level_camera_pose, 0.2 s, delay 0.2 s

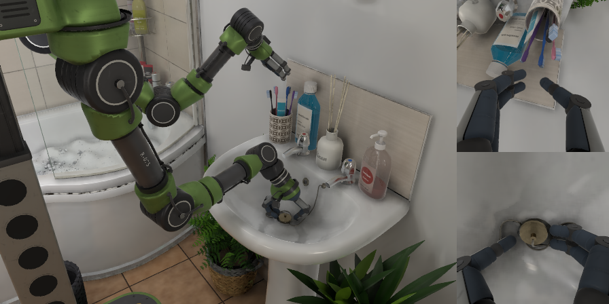R 167 853 1007, 8 100 5, -92 6 39, 48, tips 0 -33 129, 12 32 131, -12 32 130. L 163 473 1280, 65 75 14, -41 18 89, 22, tips 0 20 146, 12 -19 146, -12 -19 147. Camera 1582, -1 52 86, 100 2 0
R542713502508600505408506539048t500500500i500500500m500500500 L541618570565575514459518589022t500500500i500500500m500500500

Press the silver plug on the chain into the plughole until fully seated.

R542714502509600504408506539037t500505500i500495500m500495500 L541618570565575514459518589023t500499499
